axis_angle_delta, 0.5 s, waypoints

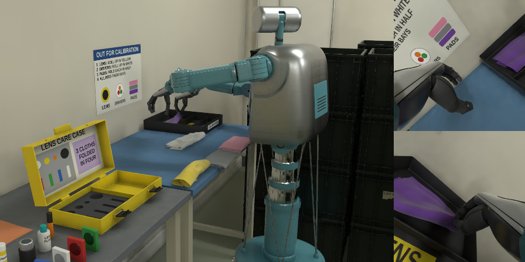R 714 -160 886, 13 1 -99, 99 9 13, 0, tips 16 42 122, 19 57 125, 4 55 124. L 611 169 962, 8 1 -100, -98 -15 -9, 60, tips 15 -9 124, 21 -84 125, 4 -84 125. Base. Camera -749 1958 1462, 52 -81 -26, -84 -54 1

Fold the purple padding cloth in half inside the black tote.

right position: -0.1 0.4 1.2; rotation: 0.51 -0.85 0.10 0.5; thumb: 0.3 2.2 -1.0; index: 0.1 -1.8 -0.8; middle: 0.1 -0.6 -0.3
left position: 0.1 -0.5 0.1; rotation: -0.99 -0.10 0.00 2.2; gripper: 6.2; thumb: 0.0 0.0 0.0; index: 0.0 -0.2 0.0; middle: 0.0 -0.1 0.0
base: 0.0 0.0 0.0
